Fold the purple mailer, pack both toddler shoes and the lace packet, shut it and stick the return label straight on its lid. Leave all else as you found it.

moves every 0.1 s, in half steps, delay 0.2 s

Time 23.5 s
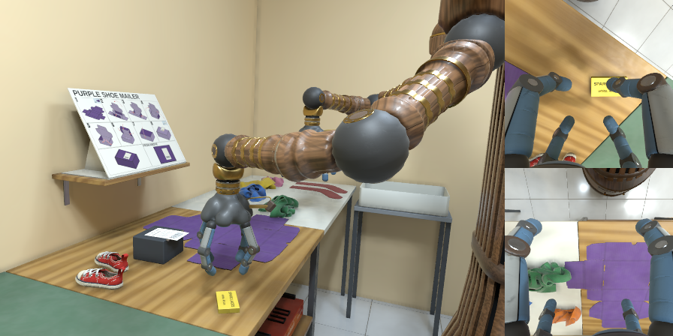C509 R552562610500600500408500461196t500390679i609500679m500609679r391500679e633496675 L481595479500600500581500442087t500553679i553500679m500447679r447500679e536513393

L493440565
L495462539
hold
hold
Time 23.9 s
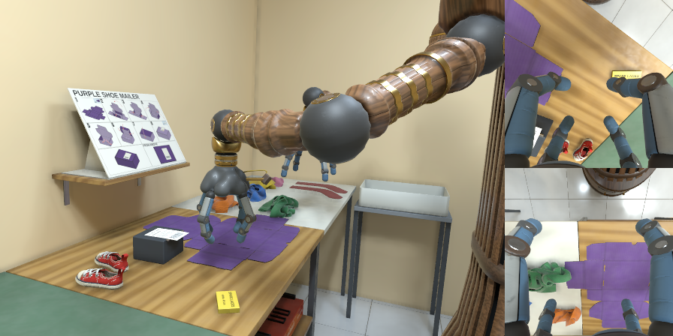C509 R552562610500600500408500461196t500390679i609500679m500609679r391500679e633496675 L479583492500600500581500442087t500554679i554500679m500447679r447500679e528509400

hold
hold
L502500501t500488502i496499503m500503503r504499503
Lt500463502i491498508m499508508r508498508
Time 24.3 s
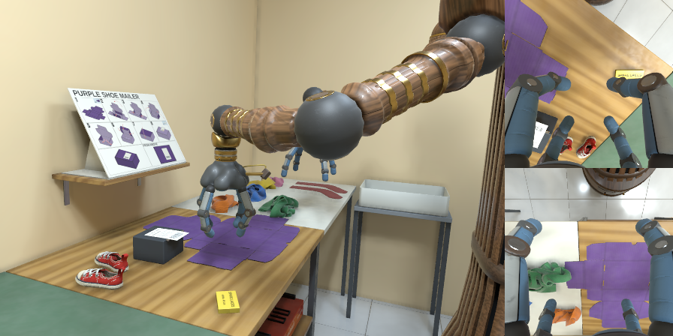C509 R552562609500600500408500461196t500390679i609500679m500609679r391500679e633496675 L479582494500600500581500442087t500554679i554500679m500447679r447500679e527508401

Lt500439493i486496510m499513510r514497510
Lt500430478i483496507m499517507r517497507
Lt500451478i484497503m500516503r516498503
hold
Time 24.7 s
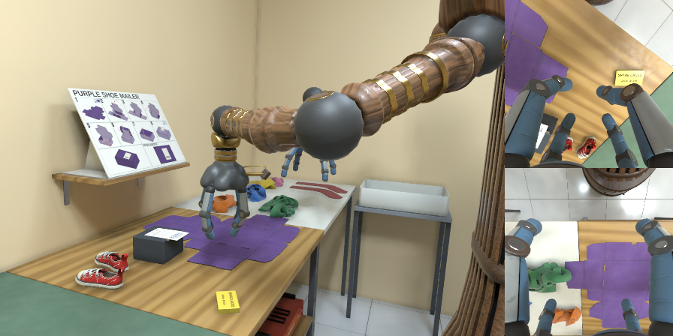C509 R552562610500600500408500461196t500390679i609500679m500609679r391500679e633496675 L479582494500600500581500442035t500508679i547497688m499453688r453498688e527509402

Lt500492493m500504500r504500501
Lt500497498i496500500m500502500r503500500
Rt500501500 Li498500500m500502500
Rt500521508i490501504m500490504r510500504 Lr503500499
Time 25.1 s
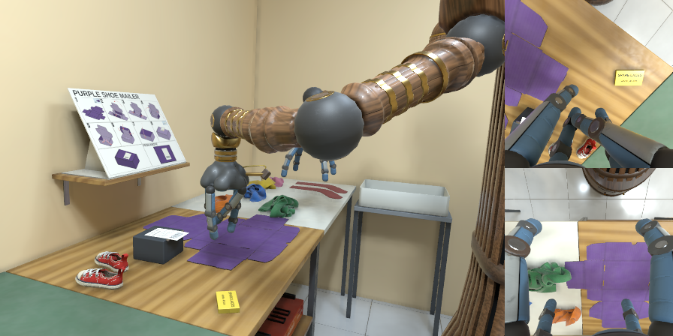C509 R552562610500600500408500461196t500390679i609500679m500609679r391500679e633496675 L479582494500600500581500442000t500473661i534495690m499464690r465497690e527509402

Rt500560512i469502511m500469511r531502511
Rt500596502i442504512m499442512r558503512 Lm500504499
Rt500614475i431504506m499431506r569503506
Rt500580471i451503501m499451502r549502502
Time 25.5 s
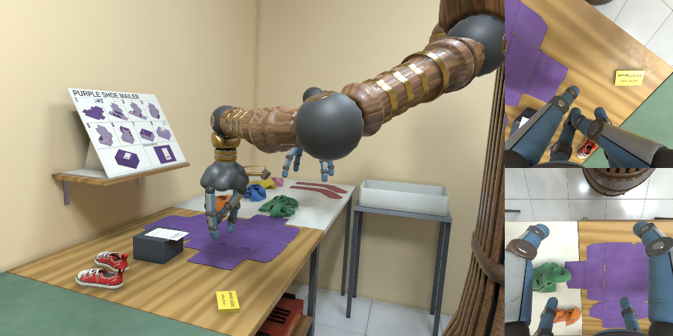C509 R552562610500600500408500461146t500428690i594501686m500594686r406501686e633496675 L479582494500600500581500442000t500472661i532495690m499463690r468497689e527509402

Rt500540478
Rt500513490i491501499m500490499r510500499
Rt500507494i495501500m500494499r506500499
R497502501499502502500t500504497i496500500m500497499r504500499 L500500506502498501500
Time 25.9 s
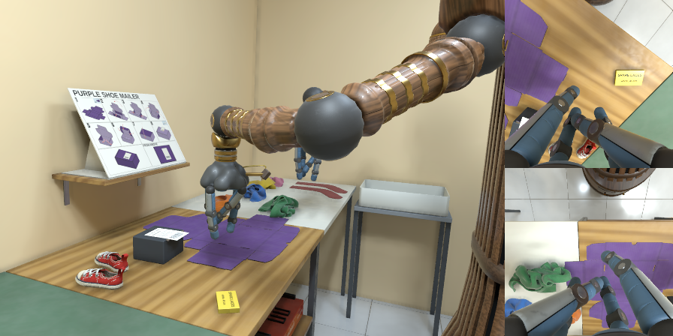C509 R552562610500600500408500461000t500524663i536505690m499537691r463503691e633496675 L479582494500600500581500442000t500472661i532495690m499464690r468497689e527509402

R476516513496514507500t500504497m500497499 L497506541508494507500
R452534524494526513500t500502498 L491514577515490512500
R442542529493530514500t500501499m500496499 L489516594518488515500e493536544
R442542529492530516500t500502498 L489518595520486515500m500502500e496536543
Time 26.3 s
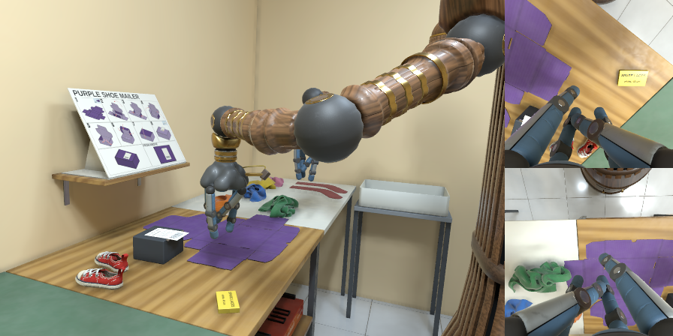C509 R549563611498600499406498466000t500527662i533505690m499536690r468503690e634498675 L478583498498600503583503444000t500472661i532495690m499464690r468497689e527510403

R442540527494530519500t500504497 L490518596522486516500e500540544
R442540527494532519500 L491516594522486516500e501542547
R442540529494532519500 L489516594522488516500m500504499
R442540529494530519500t500501499e503542480 L485518592520488515500
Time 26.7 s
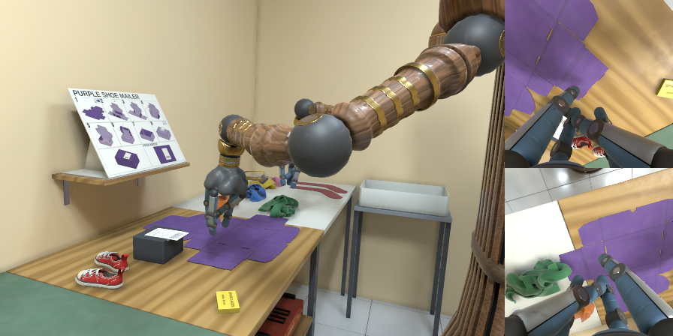C509 R535573617486599495402486489000t500527662i532505690m499535690r468503690e636508672 L474587519487598516587519454000t500472661i532495690m499463691r468497689e526518413

R440540528494532517500t500502498e499542478 L469524585516490514500t500499498
R439540530494532519500t500503497e496546475 L450528572513492511500
R439540530494532519500t500503497m500497499 L431530554508496507500t500498498
R437538529494530517500 L426528538t500496496e477492560
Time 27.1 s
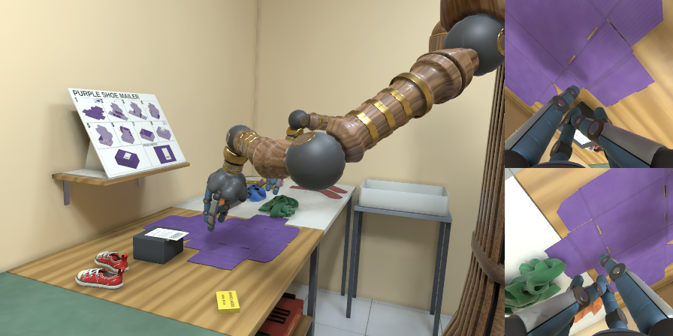C509 R521582623473596495404474513000t500527662i532505690m499535690r468503690e636517667 L469592540476593527588533465000t500472661i532495690m499464690r468497689e526526424

R433536528495522515500t500502498m500498500 L452516517
R426536530498516512500 L484502503t500500499
R421532532t500501499e438504477 Lm500502499
R423528528m500497499e429490480 Lt500496496
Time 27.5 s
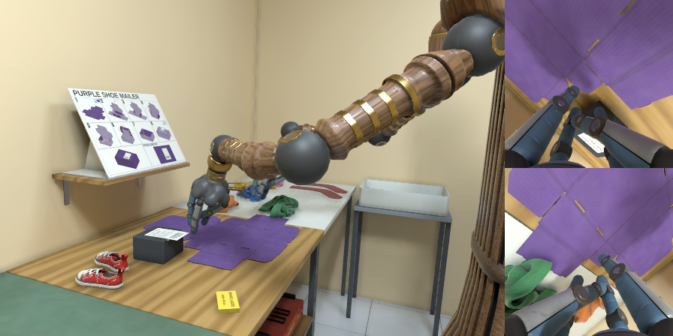C509 R506591630462593496413466535000t500527661i532505690m499535690r468503690e633526662 L455598549473592529588536468000t500472660i532495690m499464690r468497689e522526436

R451516519t500501499e452492486 Lt500494495
R485504506m500497499 Lt500497498m500499500
Lt500499499m500498501
R503496497t500501499 Lt500501501
